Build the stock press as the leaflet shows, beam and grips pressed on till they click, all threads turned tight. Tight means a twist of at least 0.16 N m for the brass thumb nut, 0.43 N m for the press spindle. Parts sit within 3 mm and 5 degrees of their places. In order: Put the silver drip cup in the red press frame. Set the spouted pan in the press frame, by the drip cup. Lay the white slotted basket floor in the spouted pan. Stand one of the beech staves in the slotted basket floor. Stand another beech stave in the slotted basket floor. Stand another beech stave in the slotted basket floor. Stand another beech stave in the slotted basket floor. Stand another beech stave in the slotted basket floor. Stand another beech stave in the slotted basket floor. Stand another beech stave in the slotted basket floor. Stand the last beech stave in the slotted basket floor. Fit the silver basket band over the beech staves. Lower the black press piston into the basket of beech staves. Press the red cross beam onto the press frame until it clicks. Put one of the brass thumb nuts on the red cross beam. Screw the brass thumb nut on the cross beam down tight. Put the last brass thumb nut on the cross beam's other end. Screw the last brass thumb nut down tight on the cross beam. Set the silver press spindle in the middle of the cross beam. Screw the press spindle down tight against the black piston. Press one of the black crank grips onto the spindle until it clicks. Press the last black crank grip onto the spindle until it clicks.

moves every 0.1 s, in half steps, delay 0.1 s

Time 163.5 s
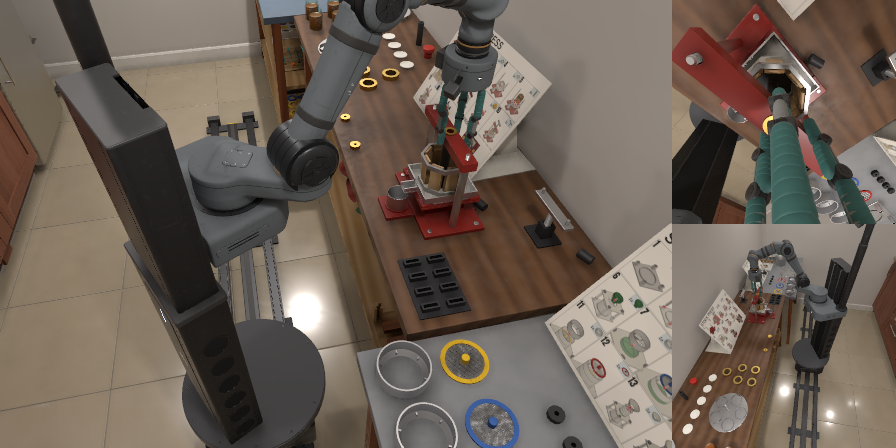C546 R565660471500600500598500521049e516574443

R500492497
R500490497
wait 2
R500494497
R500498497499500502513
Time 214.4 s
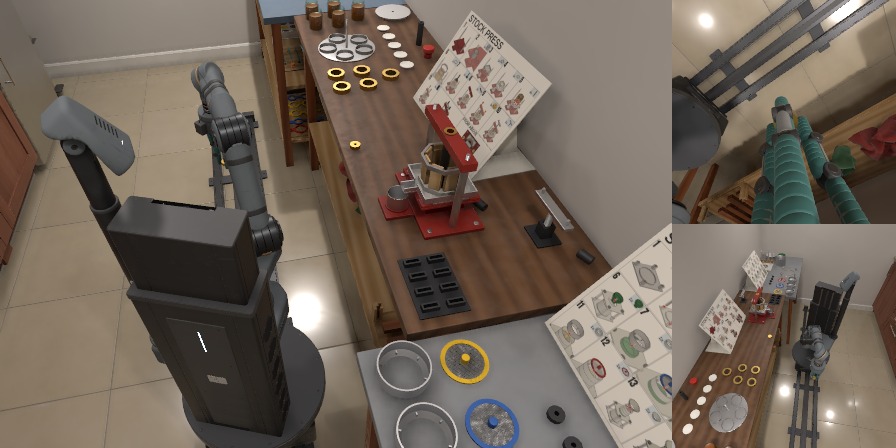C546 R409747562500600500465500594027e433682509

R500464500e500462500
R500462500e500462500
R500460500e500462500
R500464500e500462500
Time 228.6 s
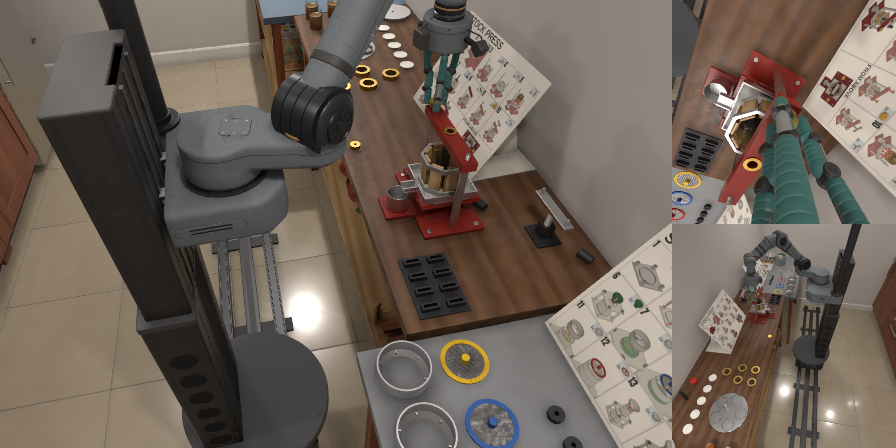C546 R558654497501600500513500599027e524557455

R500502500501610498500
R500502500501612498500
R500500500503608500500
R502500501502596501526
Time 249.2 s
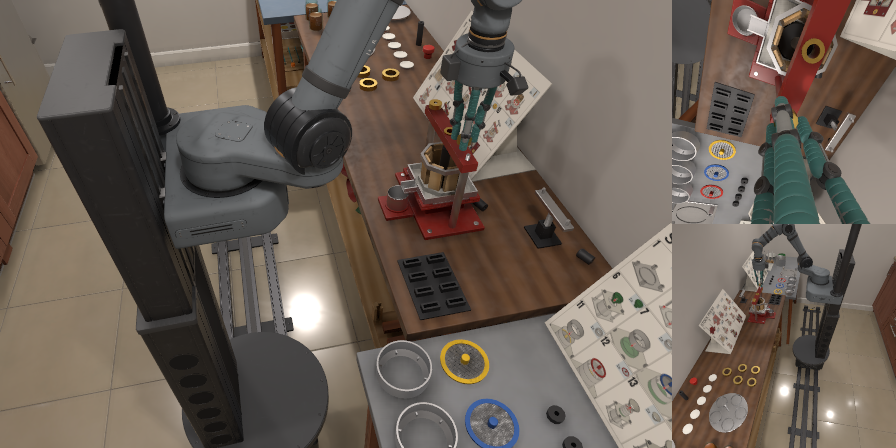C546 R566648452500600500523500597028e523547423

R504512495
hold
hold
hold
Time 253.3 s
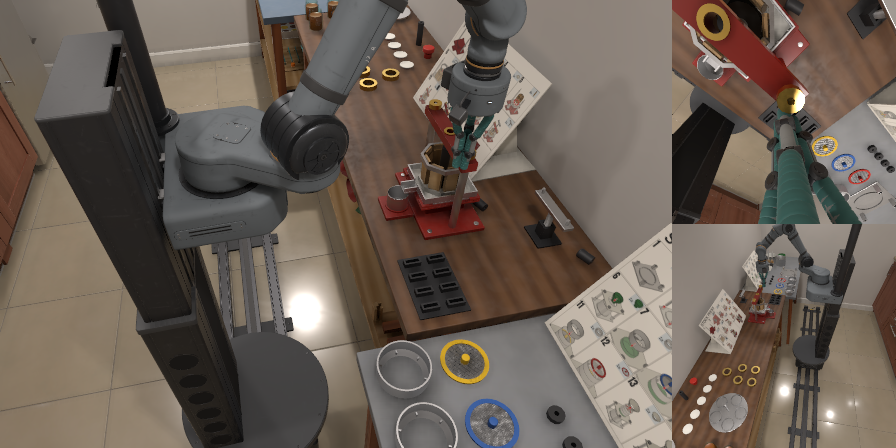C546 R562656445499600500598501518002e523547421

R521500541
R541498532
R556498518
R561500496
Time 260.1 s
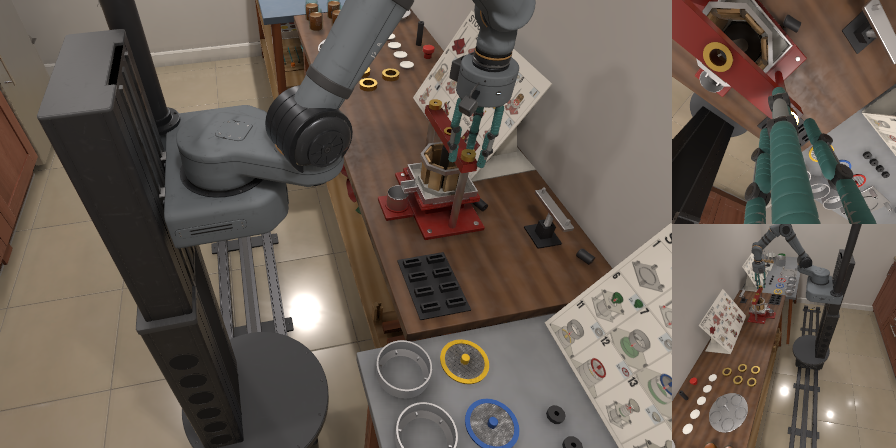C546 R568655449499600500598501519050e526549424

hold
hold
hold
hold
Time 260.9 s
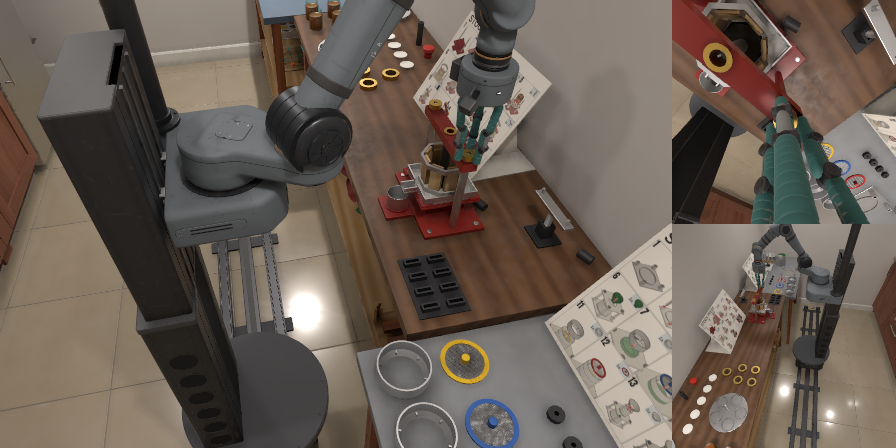C546 R568655449499600500598501518028e526549424

R498500499500570500500
R498500499500588500500
R498500499499592502500e500502497
R498500499499592502500
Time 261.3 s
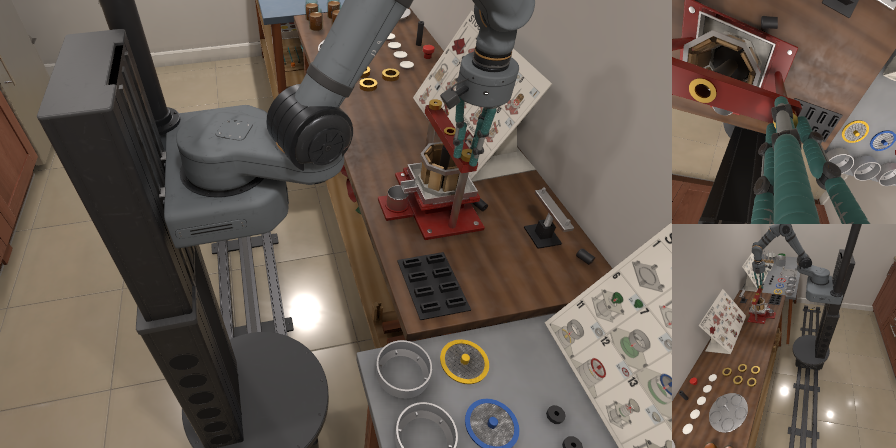C546 R568655449500600500595500469028e526548424

R498500499500594500500
R497500500500600500500
R498500499499590502500
R498500499502574501500
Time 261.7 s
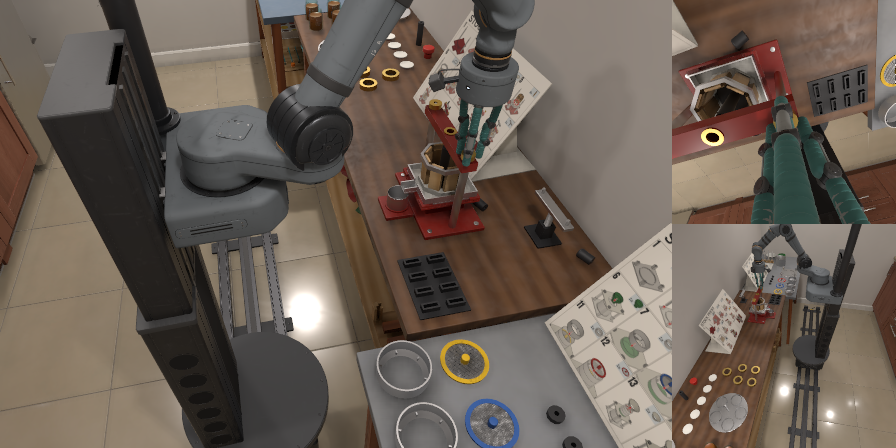C546 R568655449500600500558500418029e526548424

R498500499502564501500
R498500499499540502500
hold
R498500499500502500500
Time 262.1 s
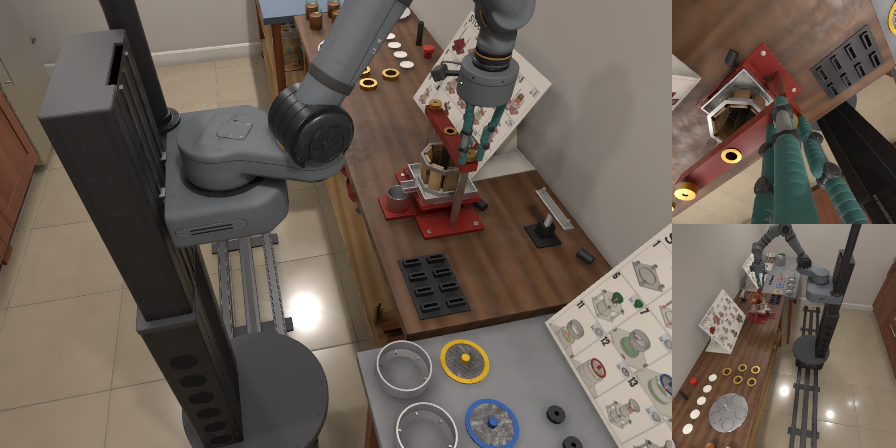C546 R568655449499600500526500403027e526548425

hold
hold
R498500499500528500500
R498500499500552500500
R498500499500540500500
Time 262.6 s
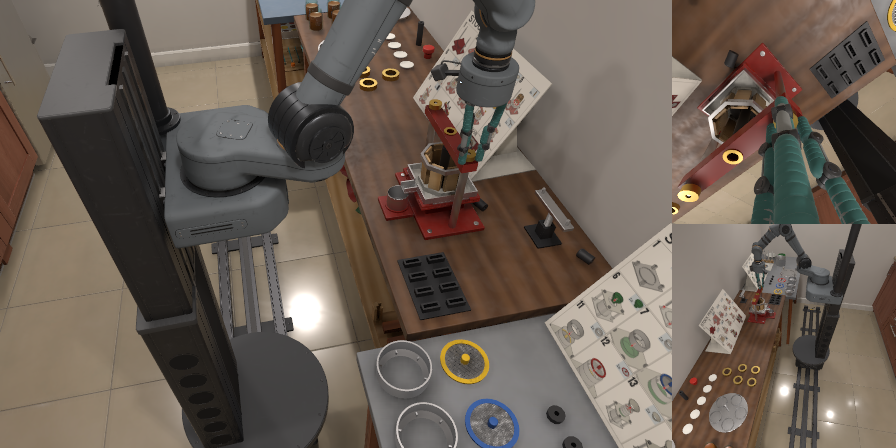C546 R568655449499600500519500402028e526548425

R497500500500522500500
hold
hold
R498500499499506502511
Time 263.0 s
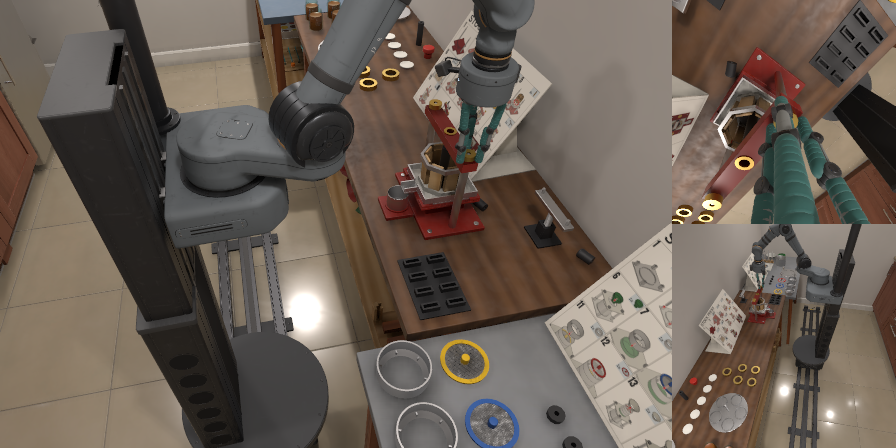C546 R568655449500600500503500400028e526547425

hold
hold
hold
R500498500
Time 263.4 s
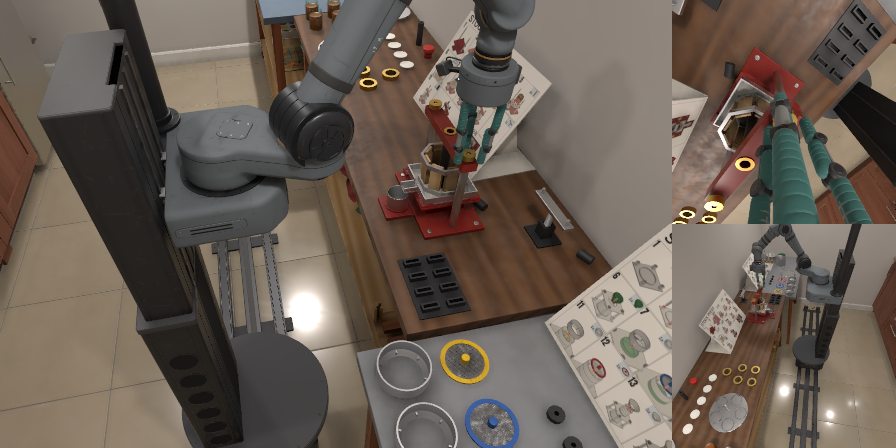C546 R567655449499600500501500400040e526548426

R502488501
R502476501
R510464498501502498500
R524460496501504498500
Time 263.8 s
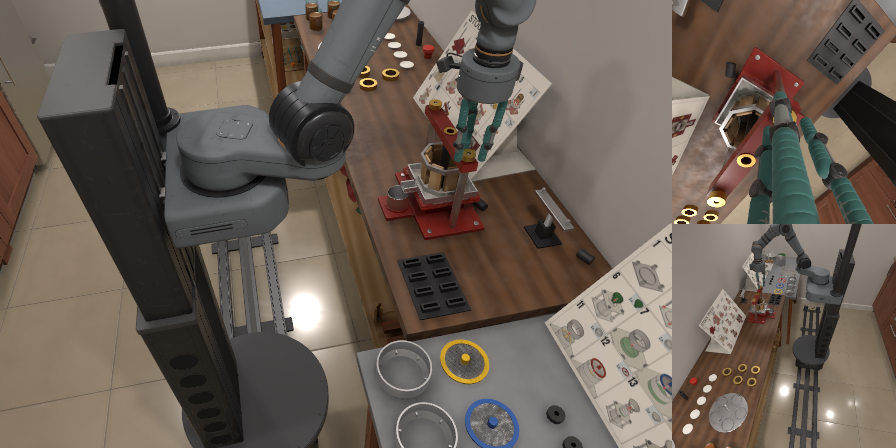C546 R568652449499600500501500400040e525547425

R550478493500510500500
R574504489500514500516
R591526487500518497500
R597540487501518496500
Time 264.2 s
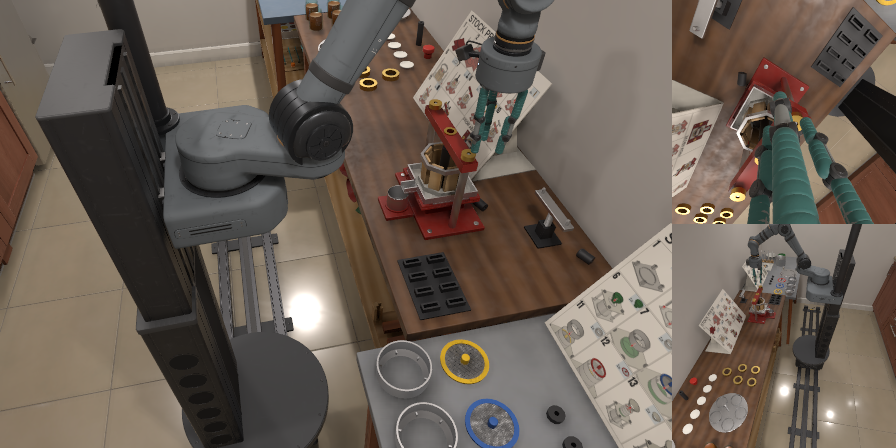C546 R577648448500600501494500400041e529549425

R595546486501518496500
R592550486499518494500
R593556489501518493500
R591560490501516493500
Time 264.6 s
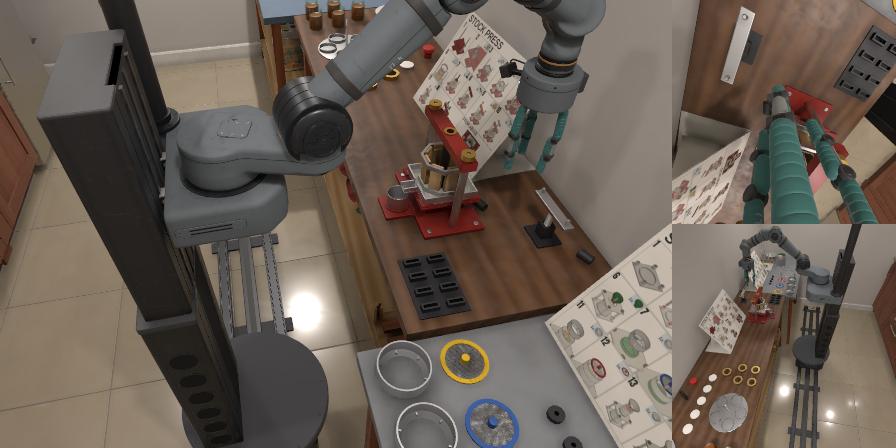C546 R598657445501600500480501402056e545562427

R587566492501514496500
R578572497501510496500
R561576502501506496500
R543572505
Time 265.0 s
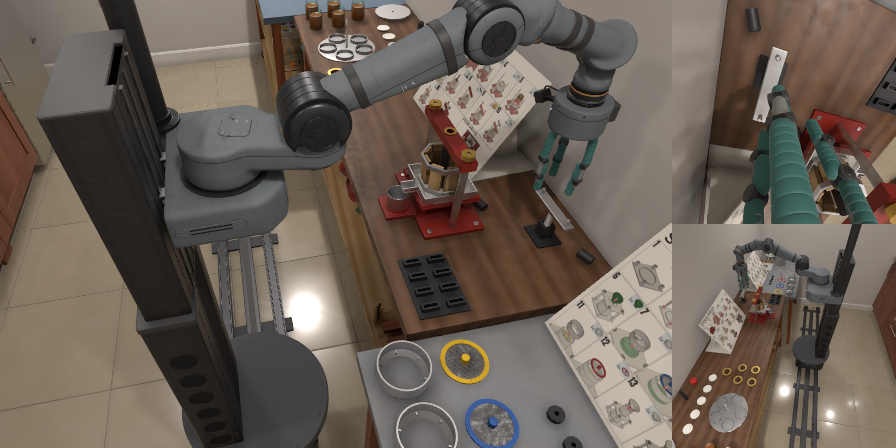C546 R615671443503600501470502405056e558583429

R526556503
R515536504
R507516504
hold
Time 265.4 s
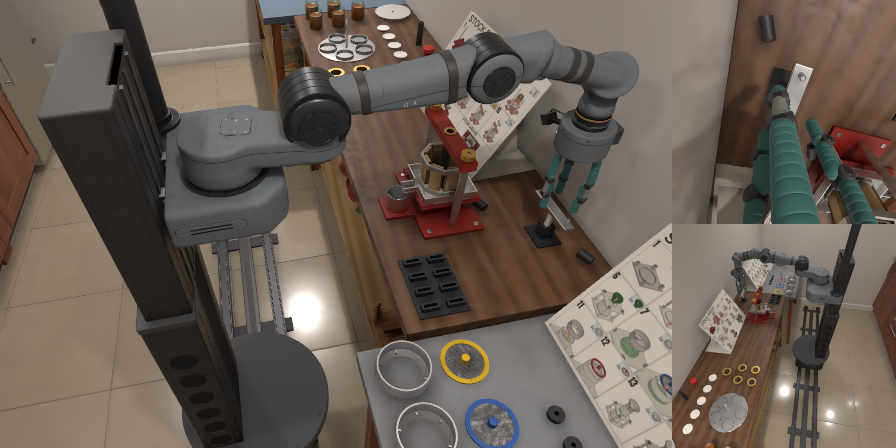C546 R621683444504600501469502405056e562599431

hold
hold
R500502500
R501508498
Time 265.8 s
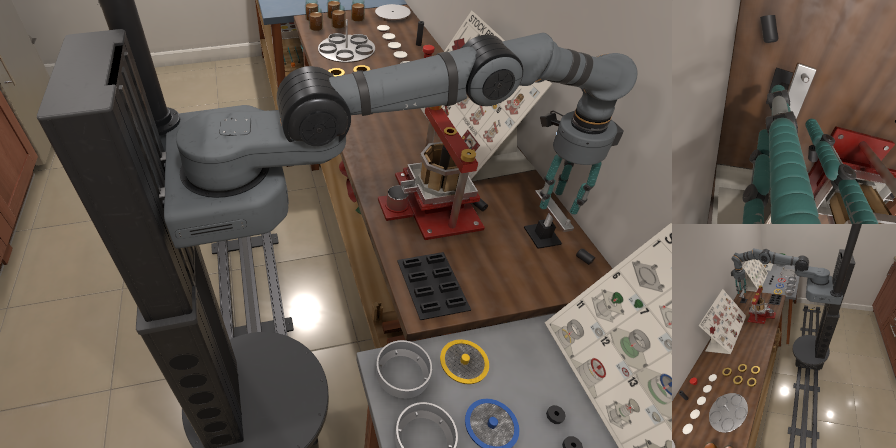C546 R622683444504600501469502405056e562600431

R501520498498500499500
R501530498
R503534500
R503526497501500498500
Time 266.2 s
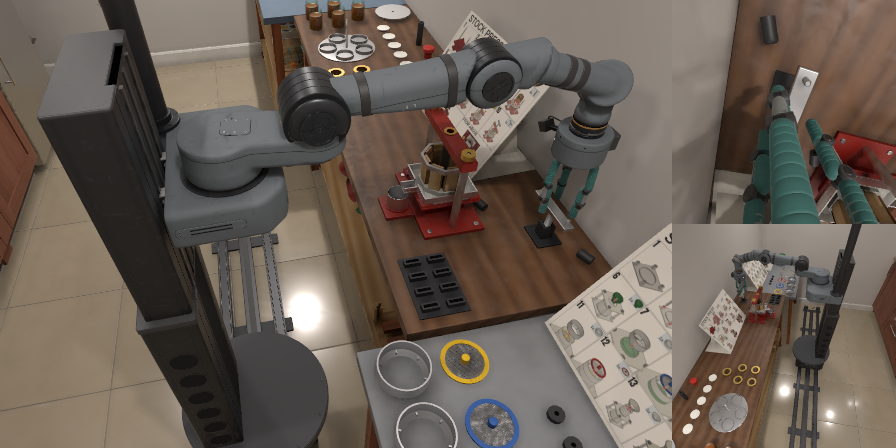C546 R622687444505600500469502405056e562601431

R501512498
hold
hold
hold
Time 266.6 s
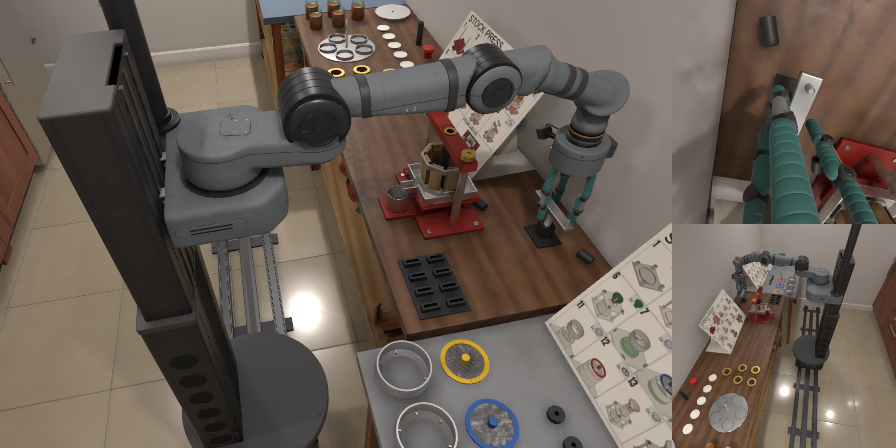C546 R622690443506600501469503405056e562603431

R502500501500500500475
hold
hold
hold
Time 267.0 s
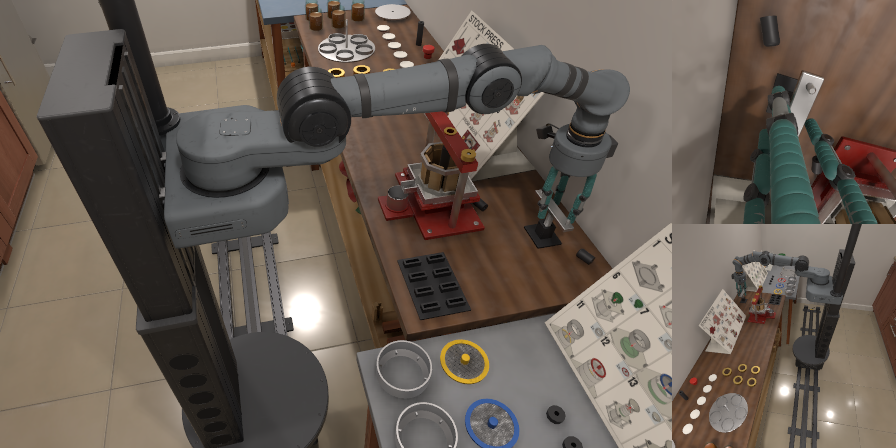C546 R622690444506600501469503405050e562603431

hold
hold
hold
hold
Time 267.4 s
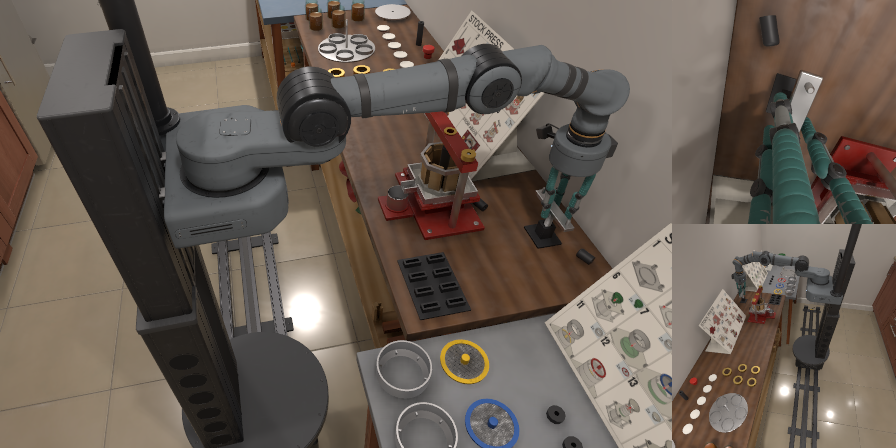C546 R622690444505600501469503405037e562603431

R501498498498500499490
R501488498
R503474500
R504454501
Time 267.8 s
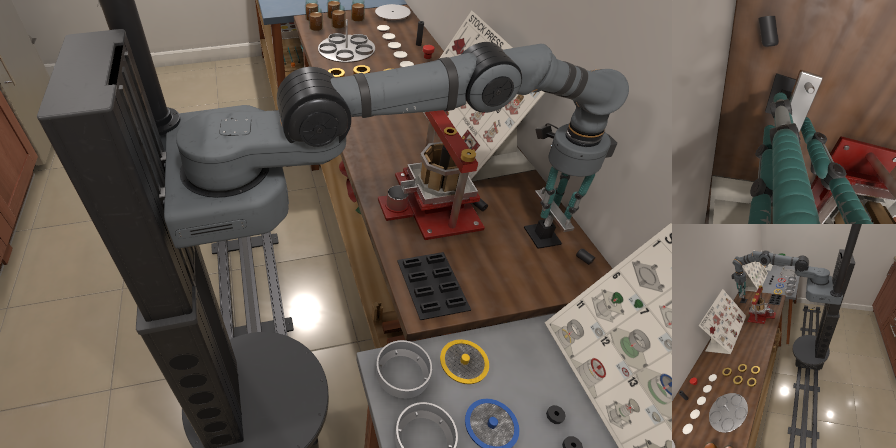C546 R622690443505600500469502405036e562602431

R502442501
R496440499
R486438498
R473426495
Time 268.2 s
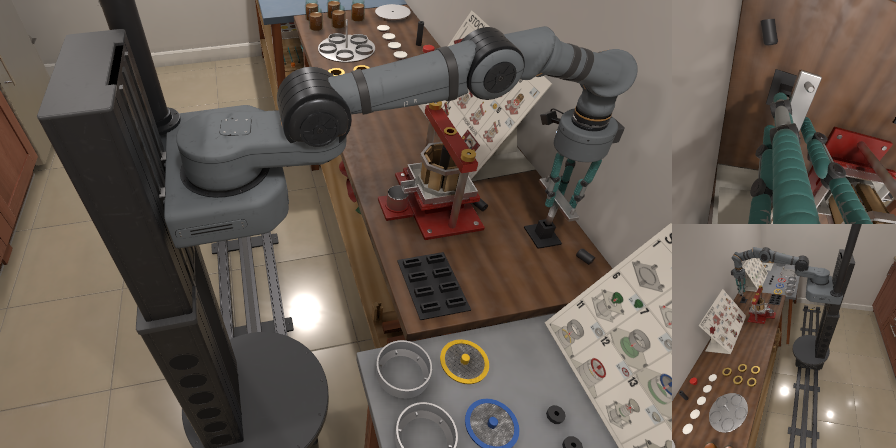C546 R622680443506600500469502405036e561594431

R461410494
R455402491
R451400493500500503504e459422481
R450402497
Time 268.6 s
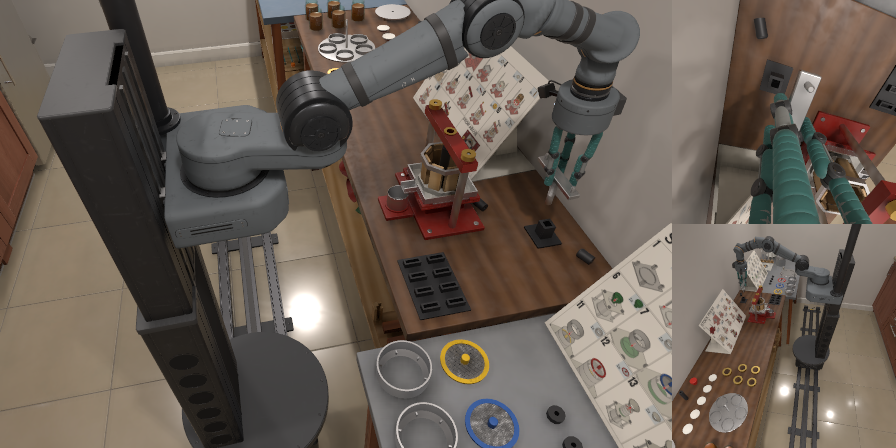C546 R615662442507600500469503405035e554575428

R448404501
R437410513500500503500
R429418526
R421434541499500504500
